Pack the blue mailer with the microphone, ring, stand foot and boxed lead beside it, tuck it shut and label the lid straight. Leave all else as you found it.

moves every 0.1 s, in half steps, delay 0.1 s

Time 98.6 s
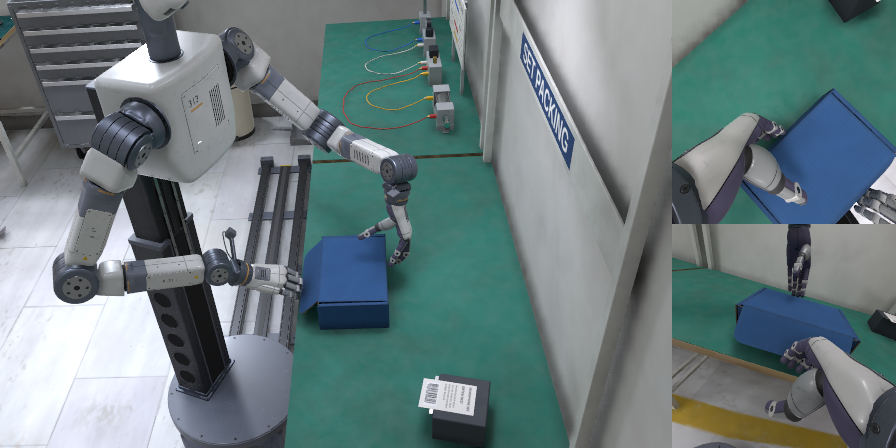C538 R442805577519589541598483489062t515508625i521585625m505584625r487585622l473588609e335744530 L506782580431572492430435530092t515508624i521403627m504399626r488398622l472399604e474738659

R506490500r501501499 L498502500502502510500
R510474500m499503501
R512464498m500505501 L498500500500500502500i501495498
R514458499m500507501 Li501495498
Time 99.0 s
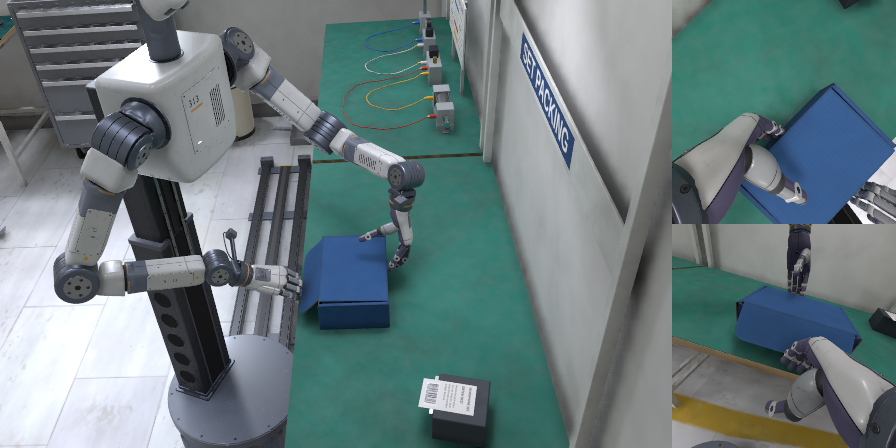C538 R442804577518589541598485489060t515508625i521585625m504581625r487585621l473588609e335744530 L506784580426567495435430530093t515508624i520401626m504399626r488398622l472399604e475737656

R516456499m500508500 L498502500
R518458499m500509500 Li501496498
R522460499m500510500 L498502498500502502500i501497498
R526462497m500510500 Li501497498
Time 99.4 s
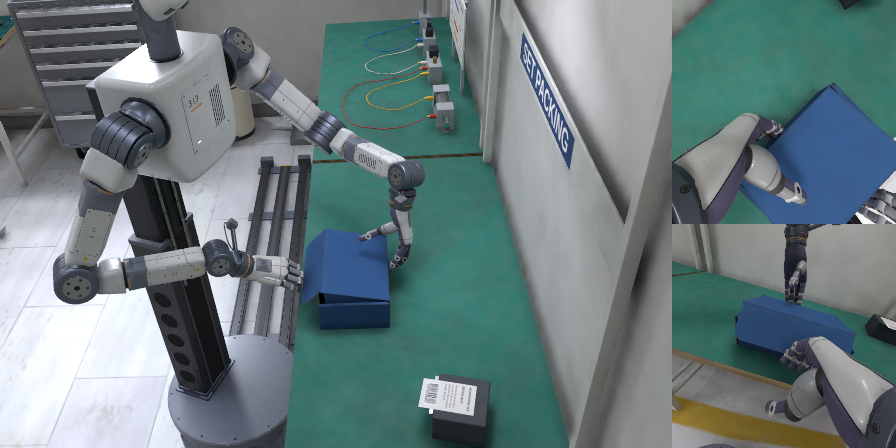C538 R444796577518589541598485489060t515508625i521585625m504581625r487585621l473588609e335744529 L506783580426567494435430530095t515508624i520399626m504399626r488398622l472399604e475737656

R530464497m500510500 Li502497498
R534470499m500509500 Li502496497
R536476499m500508500 Li502494497
R536480497 L500502500i501496497
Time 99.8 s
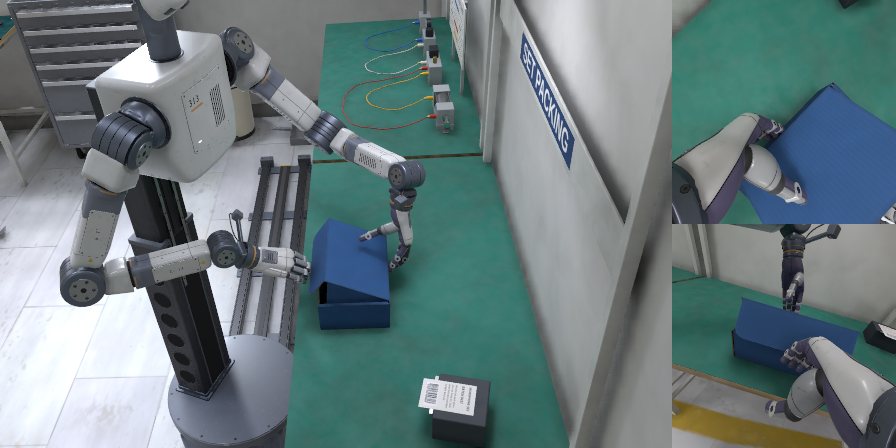C538 R449790577518589541598485489062t515508625i521585625m504586625r488586621l473588609e339746528 L506783580425566495436430530096t515508624i521396625m504399626r488398622l472399604e475737656

R536484497m500505500 Li500501500
R536488497m500504500 L502502500500500502500i499504502m500500499
R528492499 Li499505503
R516496499m500503500
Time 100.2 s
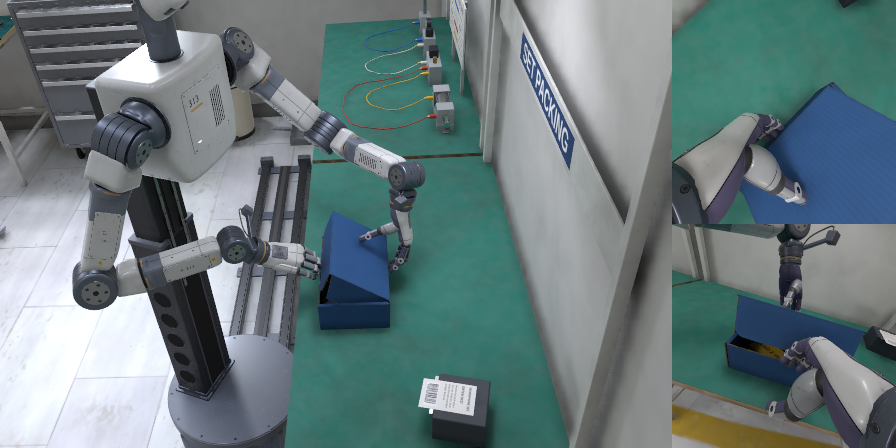C538 R456787576518589541598484489063t515508625i521585625m504588625r488586621l473588609e347749528 L506784580425566495436429530096t515508624i522396624m504399625r488398622l472399604e476737656

Rm500502500
Li499503501
Rm500501500 Lm500500501
L498500500500500498500
R506498498500498502500m499501500 L496502500498498492500i500503500
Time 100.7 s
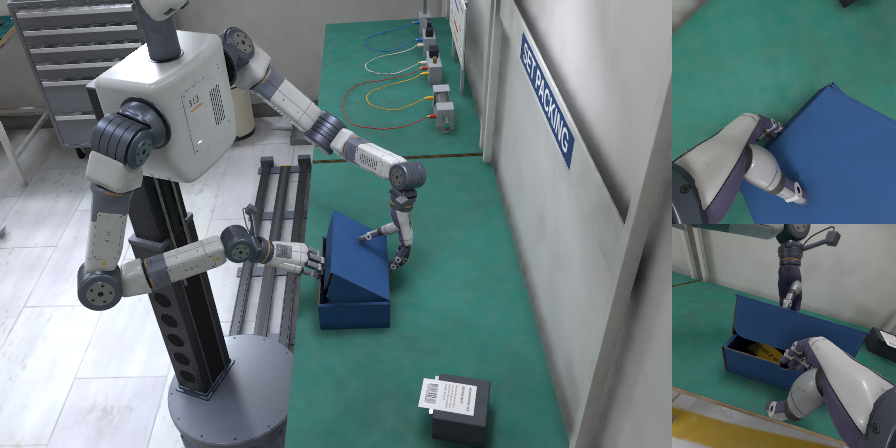C538 R457787576519589541598484489063t515508625i521585625m504587625r488586621l473588609e347749528 L506784580425566495436429530096t515508624i521397625m504398625r488398622l472399604e476737656

R508496498500496506500 L492504500497496484500i500504501
Rm499502500 L490506500497494478500
R502498498 L490506500497494476500
Rm500503500 L488508500495494478500
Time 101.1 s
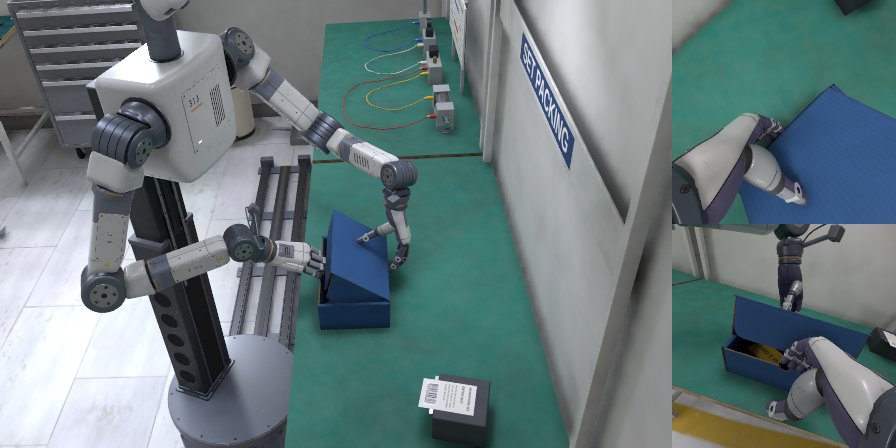C538 R458786576516590541599487491062t515508625i521585625m503585625r488586621l473588609e349750527 L505785580434574491427438529095t515509624i521400626m504398626r488398622l472399604e472740661

R498498500 L488508500495494480500t500498501
R494500500 L488508500497494480500t501497501
R492500500m501504500 L488510498497494480500i500499500
hold
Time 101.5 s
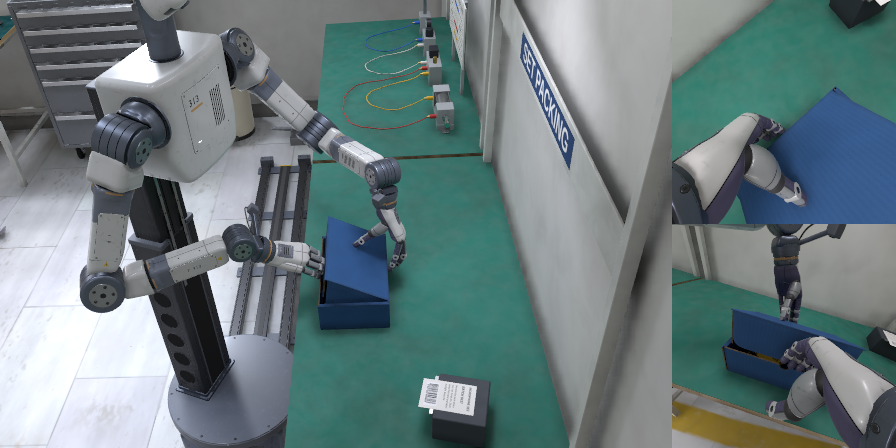C538 R457786576515590541599487491061t515508625i521585625m503584625r488586621l473588609e349749527 L504786580444582487419449528095t514509624i521401626m504398626r488398622l472399604e469741665

R500498500 Lt502497501
L498504498500500498500i500498500m500499500
Rm500505500 Lt502494502i500501500m500501500
Lt502489503i500503501m500502500
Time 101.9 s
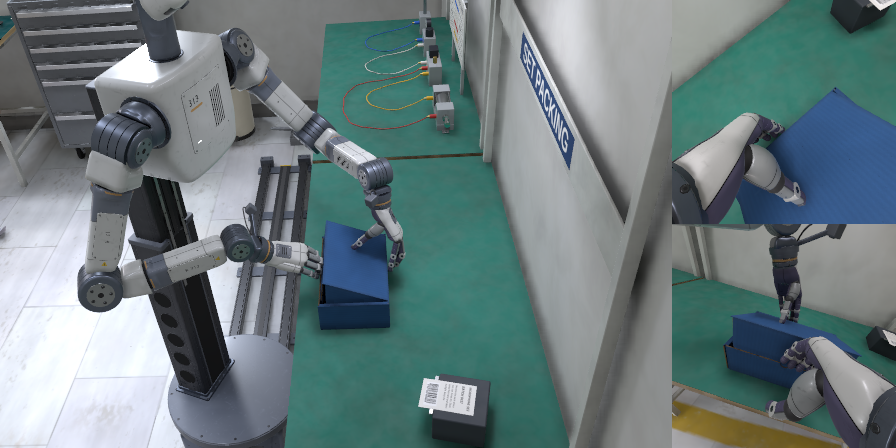C538 R456786576516590541599487491061t515508625i521585625m504584625r488586621l473588609e348749527 L503786580449585486416454528095t513509624i521399626m504398626r488398622l472399604e467742666

R494494500m500506500 L496506500500498496500t502487503i500504501m500503500r500503500l500502501
R478486499 L494510500498496488500t502493502i500501500m500501500r500504500l500503501
R466482499 L492512500497494480500i500501500
R460480500m500498500 L488512500497494478500t502496501i500501500r500503500l500502501
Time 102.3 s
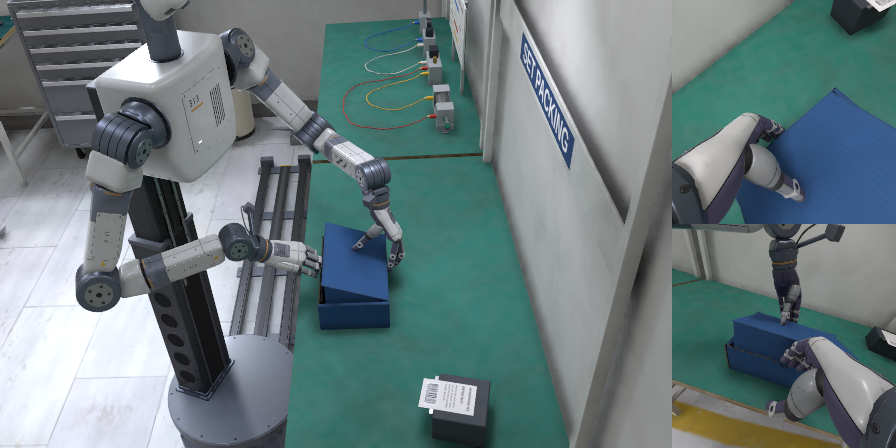C538 R454785576516590541599487491064t515508625i521585625m504589625r488586621l473588609e346748526 L503787580452586485414457527088t513504625i521401626m504401626r488401622l472401605e466743668

R479482483498502496500m500496500 L488512498497492476500
R518486449492506488500 L490514498495492474500t502497501e475510519
R547490422487508485500 L492516496495492472500t502499500i500500501
R558490412487510483500 L494518496495492472500t502500500
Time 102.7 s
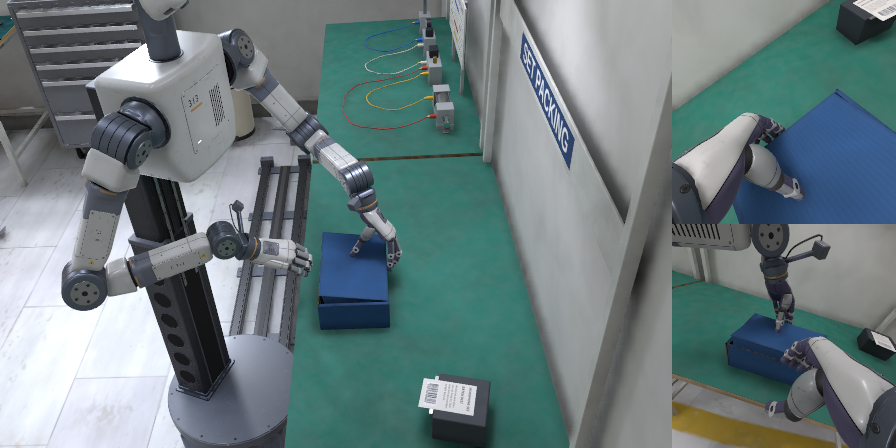C538 R451781571520590539598483489062t515508625i521585625m504586625r488586621l473588609e341745524 L501789580468593480407473524087t513503625i521401626m504400626r488404622l472403606e461745672

R558490412487510481500e521496469 L494514496495492478500t502500500i500499500r500495500l500496498
R557490414485510481500e521498475 L496510498497496486500t502504499i500498499m500498499
R555492414485510481500e519500481 L498506498500498492500t503504499m500498500
R557494414487512481500e519502487 L498508498t504504499
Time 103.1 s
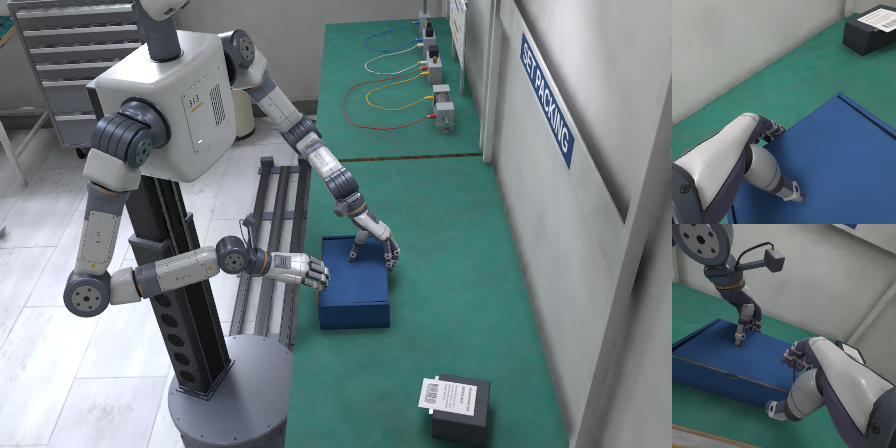C538 R464779553534590528594469485062t515508625i521585625m504586625r488586621l473588609e345744518 L501790579483596476403488520090t512505625i521401626m504400625r488400622l473400605e456747674

R557496414487512481500e524506491
R557500414485510481500e526508497 Lt503502500i500495499
R555504416485510481500e528510501 Lt503501500i500494498
R553508418487510481500 L498506500i500496499
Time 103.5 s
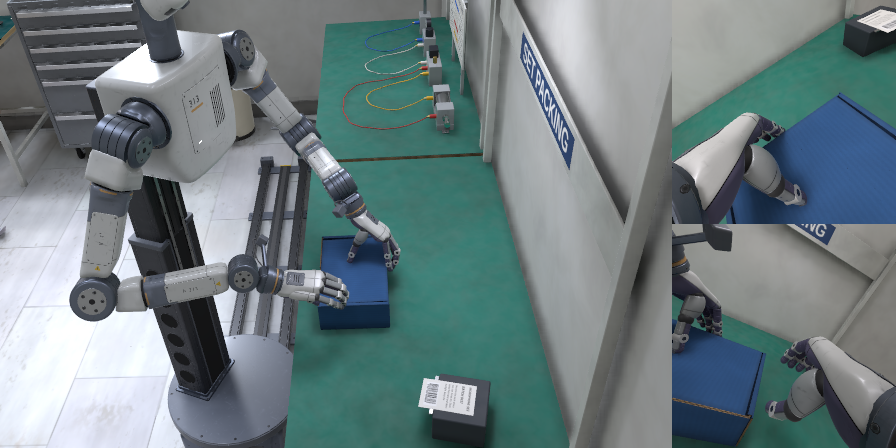C538 R476778534548586516587454482062t515508625i521585625m504586625r488586621l473588609e350745515 L501791579484596477403489520095t515509624i521401626m504398626r488399622l473399604e456747674

R553512420487510481500 Lt502499501i500500499
R551516422487510483500 Li500501501
R549520424487510483500
R551522422487510483500
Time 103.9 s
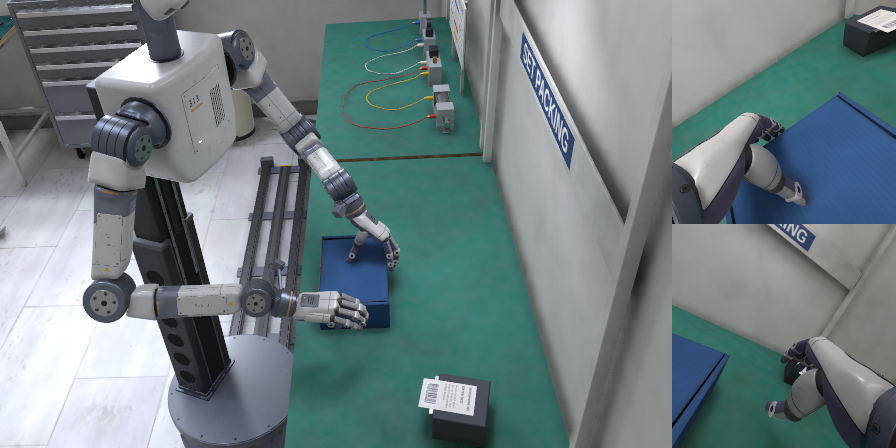C538 R488780516560580504579441481062t515508625i521585625m504586625r488586621l473588609e358748516 L501791579484596477403489520096t516509624i521399625m504398626r488399622l473399604e456747674

R551524424487510483500 Lt501499500
R551524424487510483500 Lt502498501
R551526424487510483500 Lt501498501
R551526424487510483500
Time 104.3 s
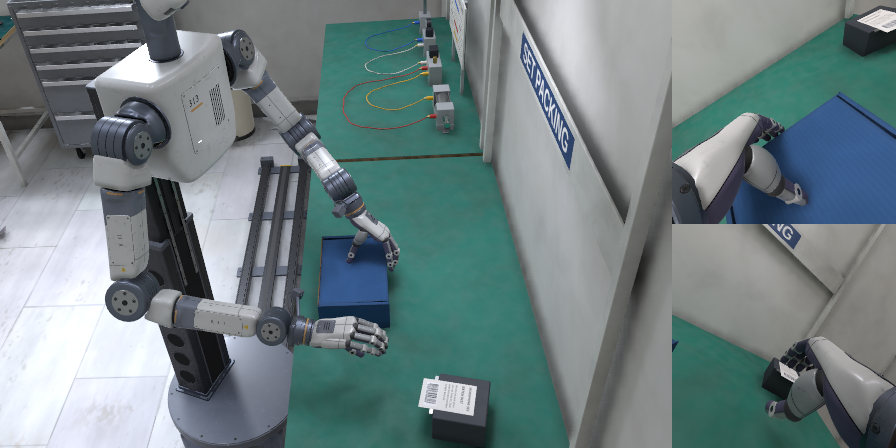C538 R499785500570571493569430482062t515508625i521585625m504586625r488586621l473588609e370751519 L501791579484596477403489520096t516509624i521398625m504398626r488399622l473399604e456747674

R551526424487510483500
R551528424487510483500 Lt500497501
R540522440489508486500
R519512471
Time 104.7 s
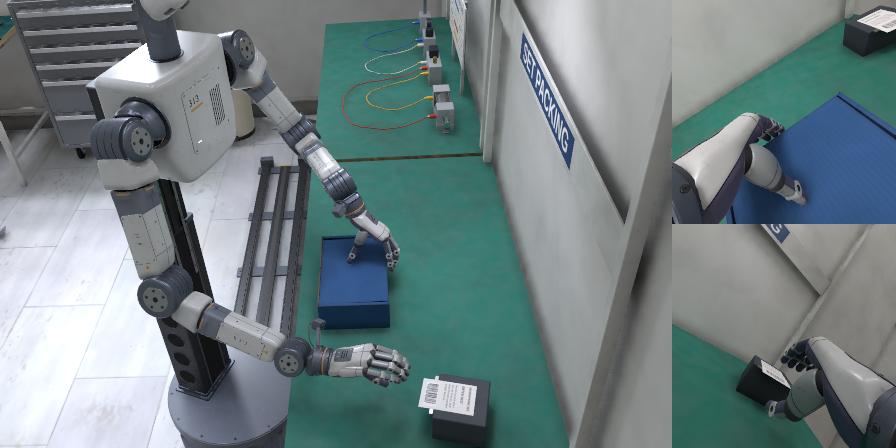C538 R512790481579558481556419485062t515508625i521585625m504586625r488586621l473588609e393750521 L501791579484596477403489520095t516508624i521398625m504398626r488399622l473399604e456747674

hold
hold
hold
R506502498t500506500i500494500m500494500r500494500l500494500 L510482500500500504500t500493500i500506500m500505500r500505500l500503502
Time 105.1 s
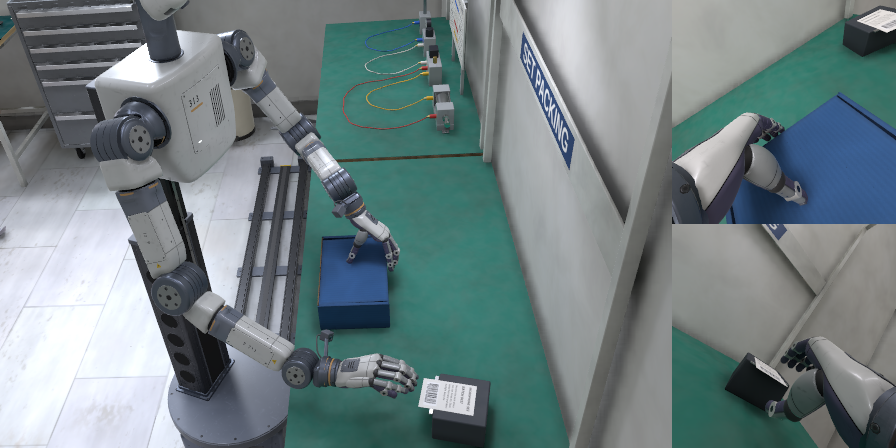C538 R513791479579557479555418486062t515508625i521585625m504586625r488586621l473588609e394750521 L501791579484596477403489520095t515508624i521398625m504398626r488399622l473399604e456747674

R512504498t500512500i500488500m500488500r500488500l500488500 L518460501502504508500t500488500i500512500m500511500r500511500l500508504
R516504497i500488500m500488500r500488500l500488500 L516454509504512506500i500511500m500511500r500511500l500509504
R514502497t500511500i500488500m500488500r500488500l500489500 L505468516504522502500t500491500i500510500m500511500r500511500l500511503
R512502496t500510500i500495500m500495500r500496500l500495500 L493482522504528498500t499489500i500511500m500512500r500511500l500512501
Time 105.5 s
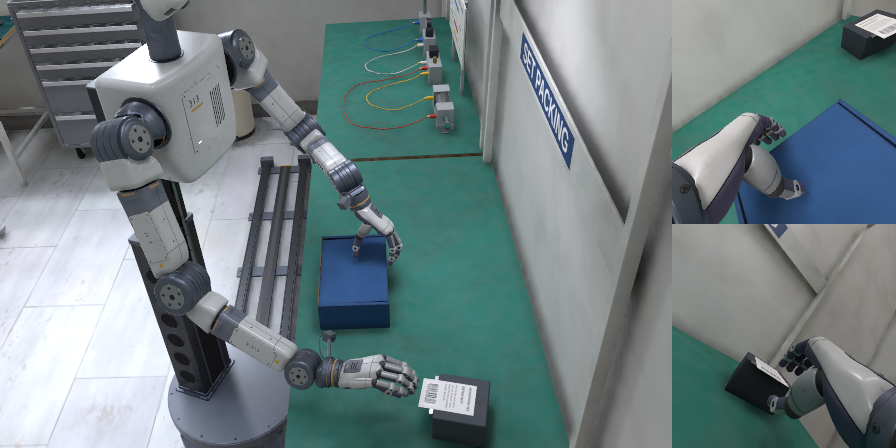C538 R515791479579557479555418485043t515517625i521575626m504575625r488576621l473577609e396749521 L503784579480596479404485524074t516497625i521409626m504408626r488408622l473407608e460745674

R512502496t500503500i500495500m500495500r500496500l500495500 L485490527504534496500t500488500i500511500m500512500r500511500l500511500
R514502497t500504500i500497500m500496500r500496500l500497500 L483494527502536496500t500498500i501500500m500501500r500504500l499502499
R514502495t500502499m500498499 L485496525502536494500t501486498i500506499m500504499r500504500l499501499
R514502495t500510498i500494499m500497499 L485498525504534494500t500498500i500503500m500503500
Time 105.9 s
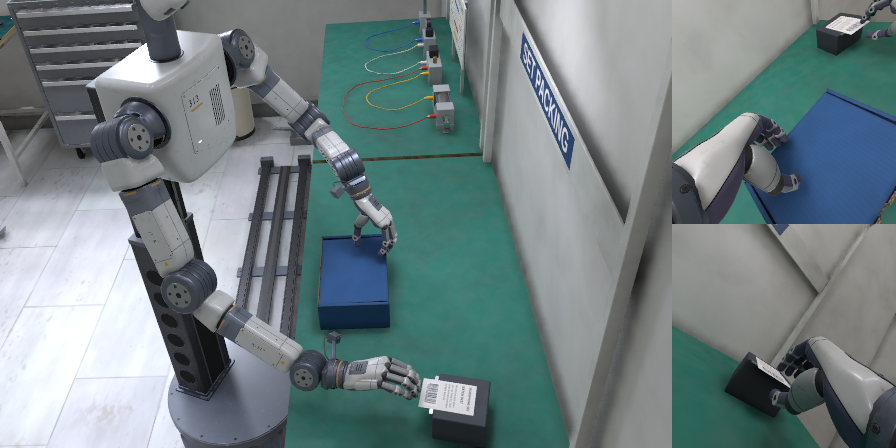C538 R517792478579557479555418486028t515524625i521568626m504568625r488569621l473570609e400748521 L500781585478597486412486545052t515486625i521420626m504420626r488420622l473420609e463741682

R514504495t500503499i500498499 L483496525504534494500t500501500i500501500m500502500
R514502497t500507499i500496499m500498500 L483496527504536494500t500490498i500507499m500505499l500501500
R512502498t500496501i500502501m500501501 L483496527504536496500t500501500i500501500m500501500
R512502498 L483496527504536496500t500501500m500501500e517466535
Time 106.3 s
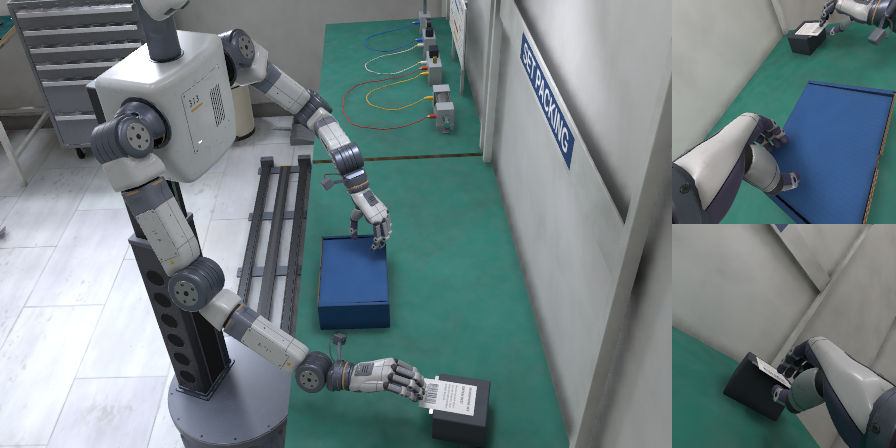C538 R520792477579557479556418486018t515531623i521564625m504565625r488567621l473569609e405746520 L497781590480598494425489566045t515482624i521423625m504422625r488422622l472420609e465736690

R510504498 L483496525504534494500
R508502498i500501500 L485500525504534494500
R508500498 L485504521502534496500
R508500498 L489512516502524496500
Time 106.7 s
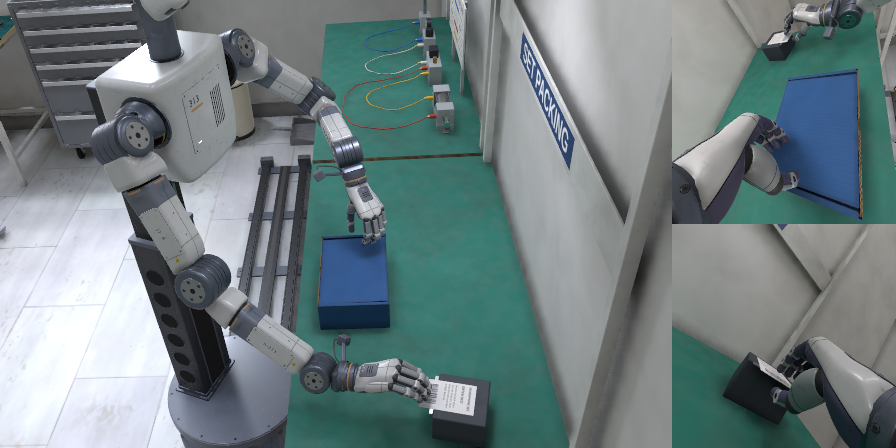C538 R523793477579557479555418486023t515527624i521566626m504566625r488567621l473569609e409744520 L494780596484599502444489582045t515483624i521424626m504423625r488422622l472421609e468729696

R508500498 L492524510502512498500
R508502498 L496532506
R508500498 L500532502
L500520500
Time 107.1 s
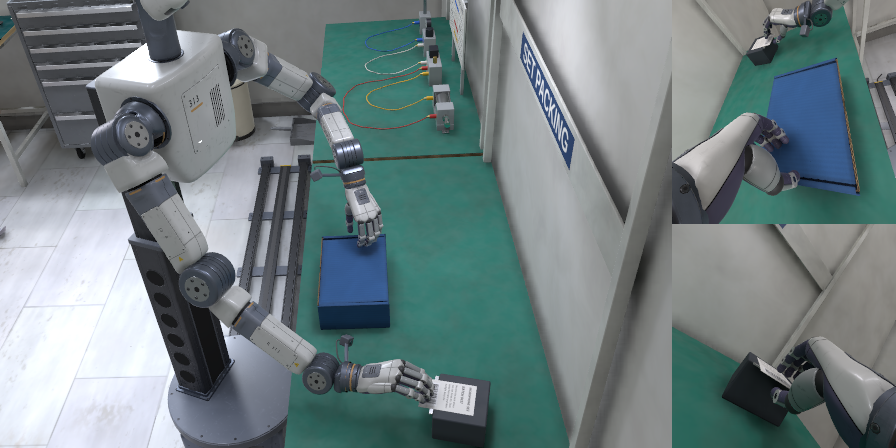C538 R524793476579557479556418486024t515527624i521566626m504567625r488567621l473569609e412742519 L492785599486599505454489588045t515483624i521424626m504423625r488422622l472421609e467729698

hold
R500502500
hold
hold
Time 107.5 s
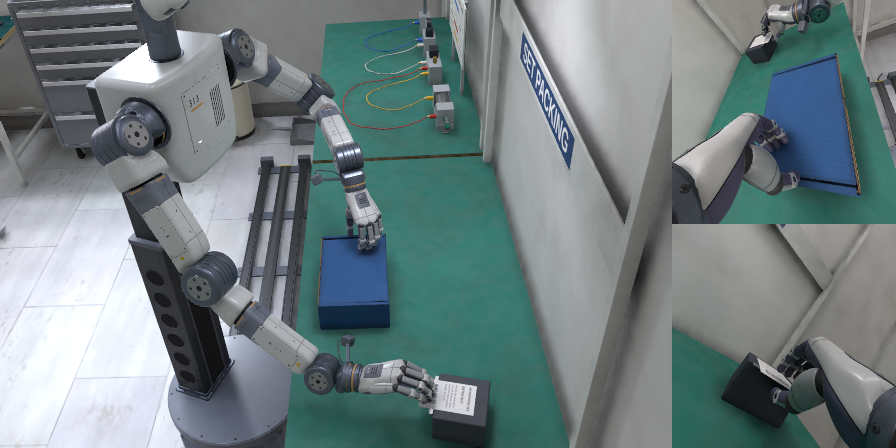C538 R525793476579557479556418486024t515527624i521566626m504567625r488567621l473569609e413742519 L492787599486599504454490588045t515483624i521424626m504423625r488422622l472421609e467729698

R500498500t500505500i500494500m500495500r500496500l500495500 L500502500
hold
R498498500i500494500m500494500r500496500l500495500 Lm500499501
R500496500t500504500i500494500m500494500r500496500l500495500
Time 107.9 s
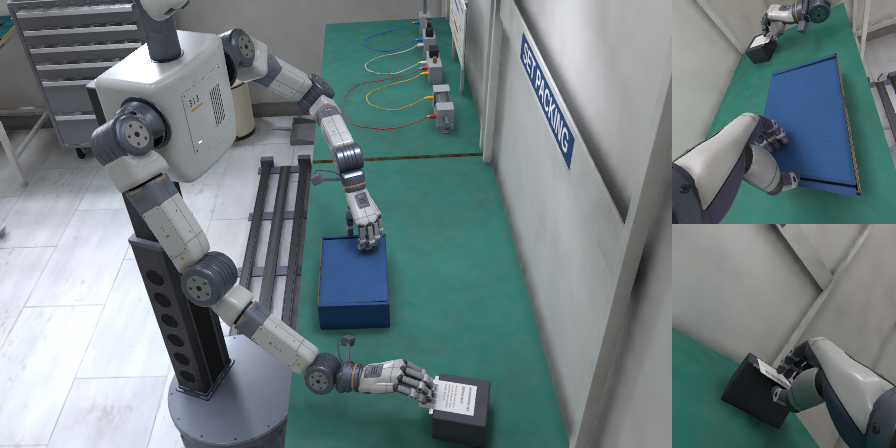C538 R525792476579557479556418486017t515530624i521562626m504563626r488564621l473566609e412742519 L492787599486599504454490588045t515483624i521424626m504424625r488422622l472421609e467729698

R500496500t500504500i500494500m500495500r500496500l500495500
R500496500t499504500i500494500m500494500r500496500l500495500
R500498500t499504500i500493500m500494500r500496500l500495500
R500496500t500504500m500494500r500496500l500495500
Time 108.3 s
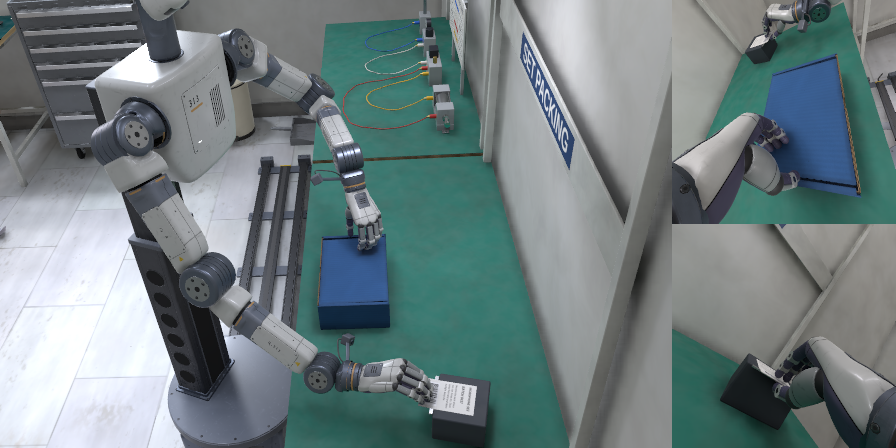C538 R525792476579557479556418486006t515535624i521555626m504557626r488559621l473560609e411742519 L492787599486599504454490588045t515483624i521424626m504424625r488422622l472421609e467729698

Rt500505500r500496500l500495500
Rt500504499i499496499m500499499r500490500l500492500 Lm500498501
Rt501511496i499492497m500497498
Rt502518492i499488495m500495496
